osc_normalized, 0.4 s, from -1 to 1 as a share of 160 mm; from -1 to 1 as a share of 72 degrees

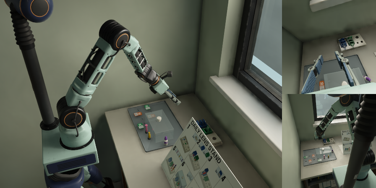R 572 197 174, 62 2 -79, 3 -100 -1, 50. Base. Camera 63 -978 1110, 22 79 -58, 96 -29 -4

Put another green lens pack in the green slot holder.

[-0.549, 0.191, -0.145, -0.001, 0.176, 0.000, 0.24, 0.000, 0.000, 0.000]
